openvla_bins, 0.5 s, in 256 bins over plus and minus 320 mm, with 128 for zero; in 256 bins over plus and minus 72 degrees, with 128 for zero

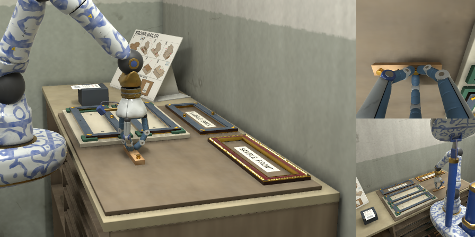R -137 81 1766, 0 97 24, 23 -24 94, 7, tips 0 -11 146, 11 6 146, -11 6 146. Base. Camera 554, 0 -97 -25

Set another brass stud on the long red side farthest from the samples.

128 117 126 128 128 128 0 128 128 128 128 128 128 128 128 128 128 128 128
